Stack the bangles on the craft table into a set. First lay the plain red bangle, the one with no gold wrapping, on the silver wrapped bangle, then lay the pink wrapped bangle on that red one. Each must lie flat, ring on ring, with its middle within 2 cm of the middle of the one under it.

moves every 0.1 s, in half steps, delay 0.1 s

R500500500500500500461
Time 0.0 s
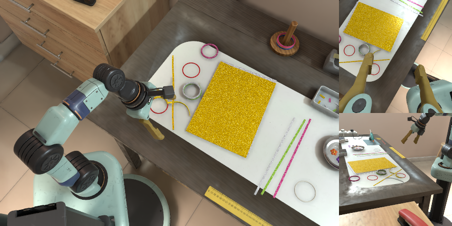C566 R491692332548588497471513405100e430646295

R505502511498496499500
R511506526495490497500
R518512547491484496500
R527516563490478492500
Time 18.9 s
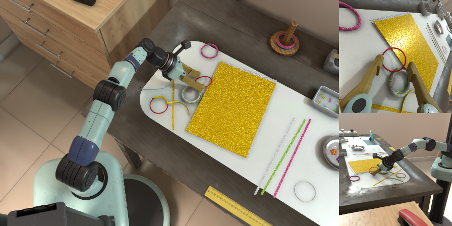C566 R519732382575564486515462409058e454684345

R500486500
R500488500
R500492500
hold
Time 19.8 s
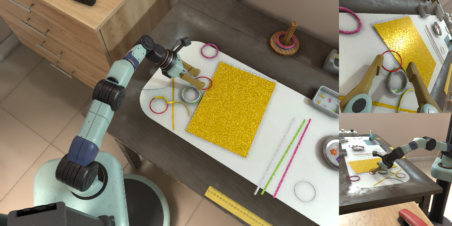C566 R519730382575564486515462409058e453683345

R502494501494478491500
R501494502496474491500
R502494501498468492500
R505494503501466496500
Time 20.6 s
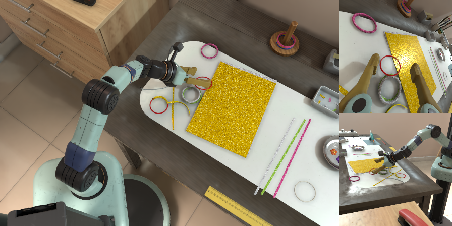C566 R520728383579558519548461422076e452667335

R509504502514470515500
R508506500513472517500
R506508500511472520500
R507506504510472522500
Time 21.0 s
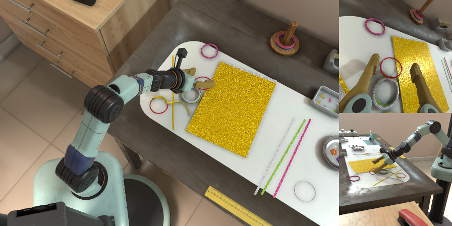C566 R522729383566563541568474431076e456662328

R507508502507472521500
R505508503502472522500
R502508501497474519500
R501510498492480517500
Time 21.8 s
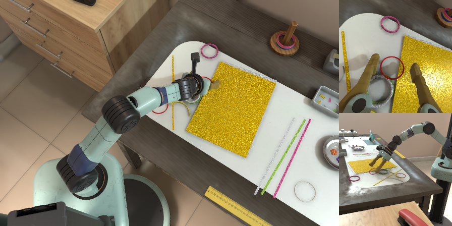C566 R523732384534575556589493455076e466666323

hold
hold
R499506502
R499512502
R501518502
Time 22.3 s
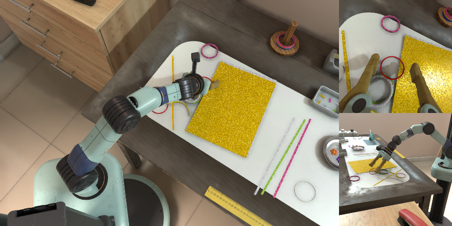C566 R523733384534575556589493455076e466666323

R500518500
R500514500
R500508500
hold
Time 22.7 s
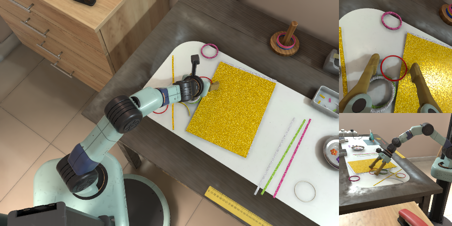C566 R523736384534575556589493455076e467667324

hold
hold
R500502500500500500484
hold
hold
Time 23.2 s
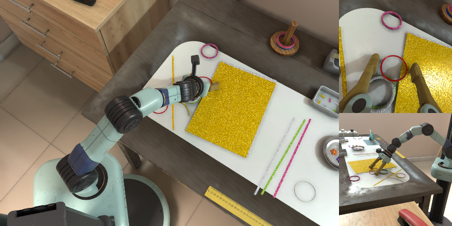C566 R523736384534575556589493455076e467668324

hold
hold
hold
hold
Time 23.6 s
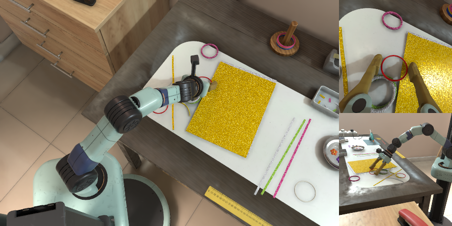C566 R523736384534575556589493455064e467667324

hold
R501500502
R500496500
R500488500
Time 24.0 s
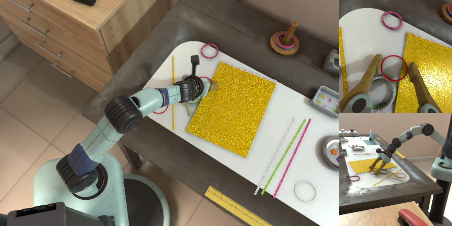C566 R523736384534575556589493455064e467667324

R497480497
R489474490506500498500
R479474483514498498500
R473478474518498497500
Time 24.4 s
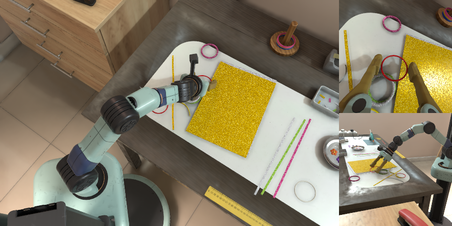C566 R521731382535572560589494455064e464663321

R471488468520500497500
R469496469520500497500
R474502470520500497500
R477506475517500495500
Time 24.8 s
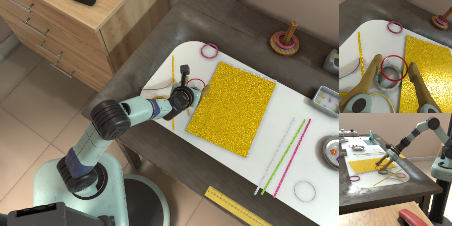C566 R515729377536563568589498455064e462658316

R485510481514500496500
R491510488510500497500
R495508495
hold
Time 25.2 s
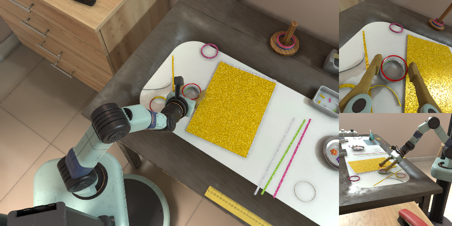C566 R512731373538556574589500454064e462658314

hold
hold
R500504500
R498510499
R498512499
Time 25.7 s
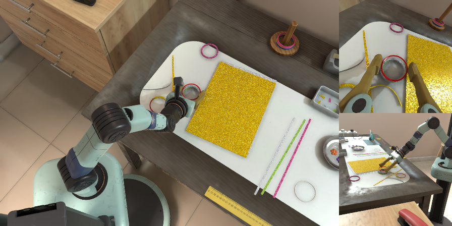C566 R512731373538556574589499455064e462658314

R498512501
R500508500
R500504500
R500502500
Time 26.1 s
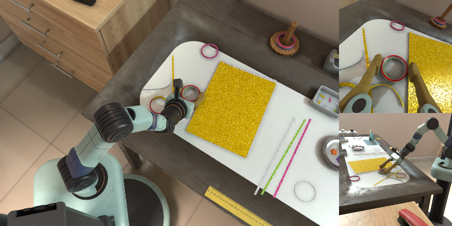C566 R511733373538556574589500454064e463659315

hold
hold
R500502500500500500511
hold
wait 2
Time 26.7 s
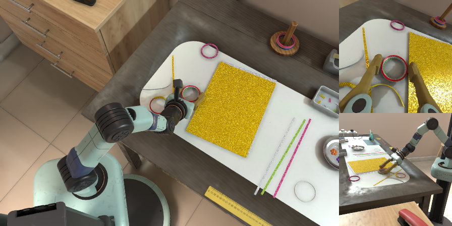C566 R511734373538556574589499454064e464659315

hold
hold
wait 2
R500492500500500500504
R501482502
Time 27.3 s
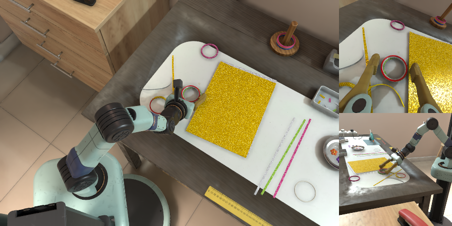C566 R511734373538556574589500454075e464659315

R504470509
R510460522
R518462547504502499500
R528466569505506497500
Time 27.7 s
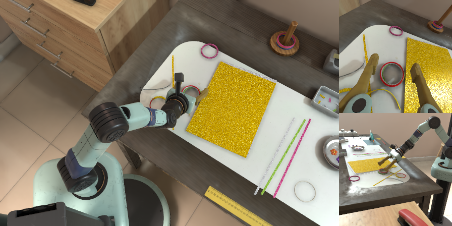C566 R514726378539555574589500454079e461657315

R535476586507506496500
R537484596507506496500
R540494599507508496500
R540500597507508496500
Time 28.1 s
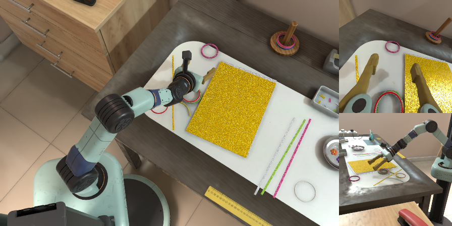C566 R522723397543551574586499450079e464665325

R535504586507506496500
R531508572507504496500
R526510559505504497500
R520514546
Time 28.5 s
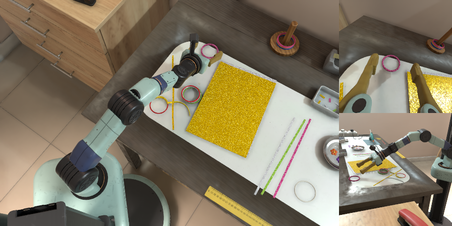C566 R527725411547548574585500447079e467676332

R516516537
R513516526502502499500
R510516514
hold
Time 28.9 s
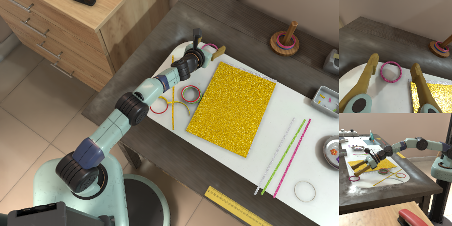C566 R531728418548546574584500446079e468690337

R501504502
hold
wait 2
R501514502
R499528504
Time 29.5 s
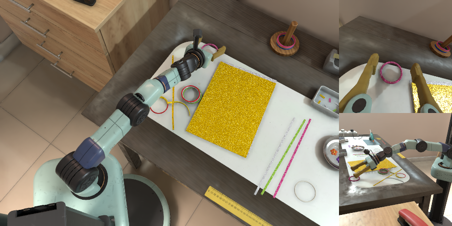C566 R531728418548546574584500446079e469691337

R499532504
R501528502
R500520500
R500514500
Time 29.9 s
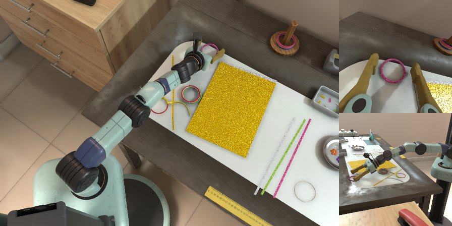C566 R531735419548546574584500446079e469697338

hold
hold
hold
R500502500498500501481
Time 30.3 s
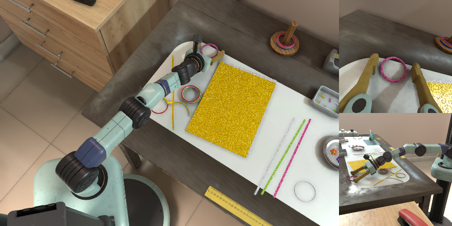C566 R531736419548546575584500446079e469697338

hold
hold
R499502498499500498500
hold
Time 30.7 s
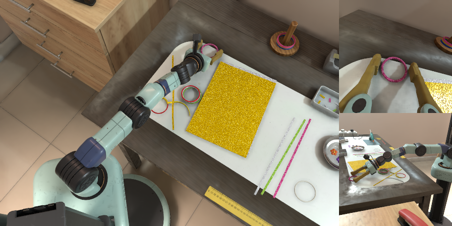C566 R530736419548546574584500446064e469697338

hold
R502502499
R502498499
R501486498
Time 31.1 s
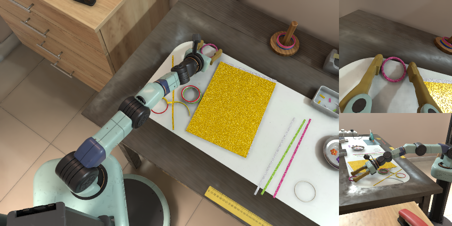C566 R530736419548546574584499446061e469697338

R498472492
R492466484500498500500
R490472476500498500497
R489478472500498500496
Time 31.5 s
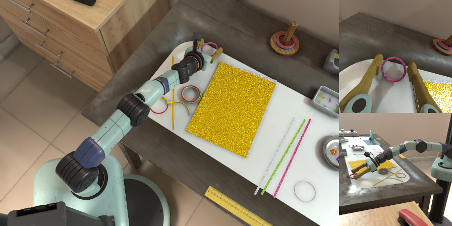C566 R530731417548547574584499446060e469690337

R490480470500498500509
R483480459500494500500
R474478439500492500500
R469478419500492500500
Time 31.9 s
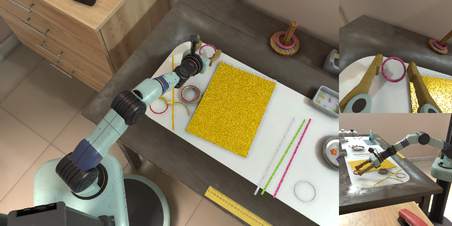C566 R527727410546547576586500448060e467678333

R465482412500490500500
R463490413500490500500
R463500414500488500500
R464506418499490502500
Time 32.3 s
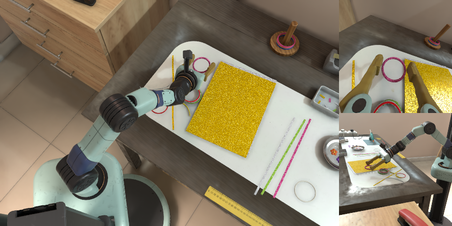C566 R519722391541546579589499454060e464662320

R468510426499490502500
R474516439
R480520456
R488522470
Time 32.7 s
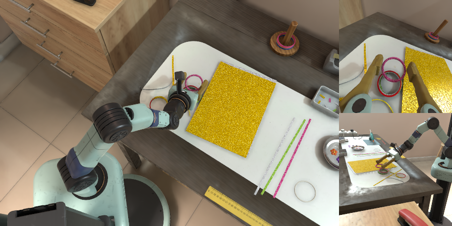C566 R513725376537546581591499459060e463658313

R494520485500498500500
R497514495
R498506499
hold
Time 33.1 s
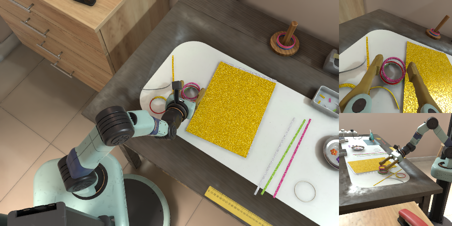C566 R512728373537546581591499459060e464659313

hold
hold
R500506500
R500510500
R500514500
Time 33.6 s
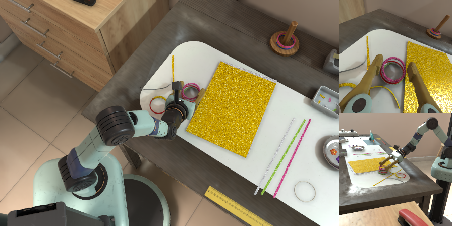C566 R511728373536546581591499459060e464659313

R500514500
R498510501
R498506501
hold
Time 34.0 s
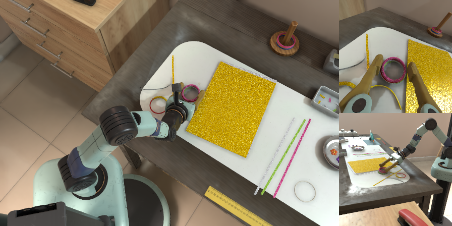C566 R511731373536546581591499459060e466661314

hold
R500500500498500501515
hold
hold
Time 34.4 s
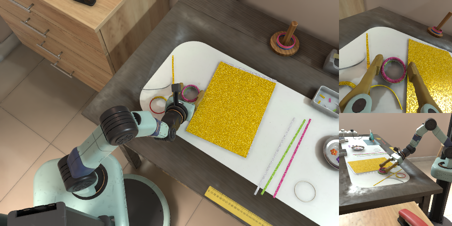C566 R511731373536546581591499459060e466661314

hold
hold
hold
hold
R500494500
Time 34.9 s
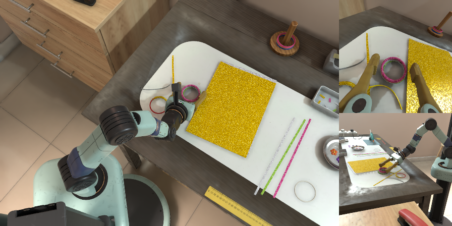C566 R511731373536547581591499459075e466660314

R500488500
R499478498
R499468498
R495456495495498503500
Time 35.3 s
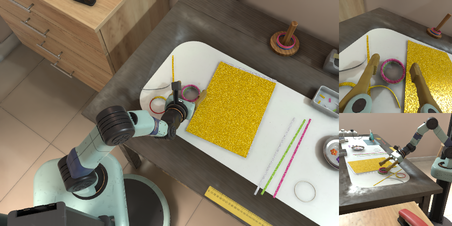C566 R511727373536547581591499459075e463658312

R490448492489498505500
R483442484484500508500
R477442477480500509500
R477450475481500507500
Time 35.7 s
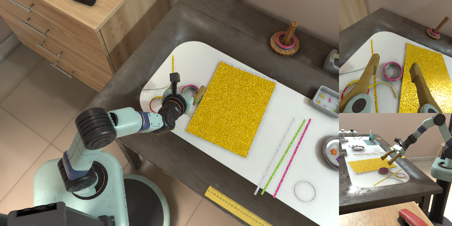C566 R508717370533555576592500460075e455652309

R479464476485500506500
R483480484489500505500
R489490488493500504500
R495496495
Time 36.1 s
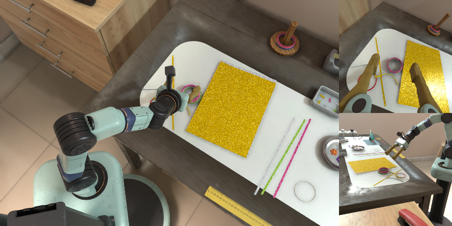C566 R504710366532564570591499459075e446648304

hold
hold
hold
hold
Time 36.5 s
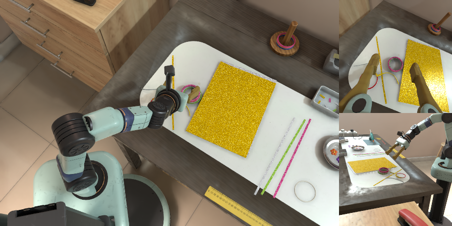C566 R504710366531564570591499460075e445648304

hold
hold
hold
hold
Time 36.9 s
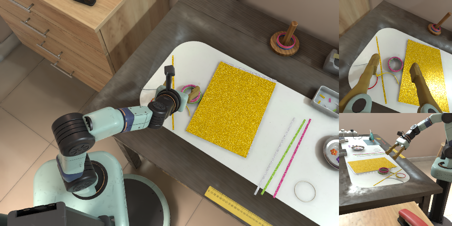C566 R504710366531564570592500460075e445648304

hold
hold
hold
hold
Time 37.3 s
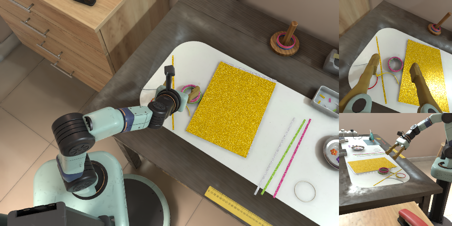C566 R504710366531564570592500460075e445648304

done
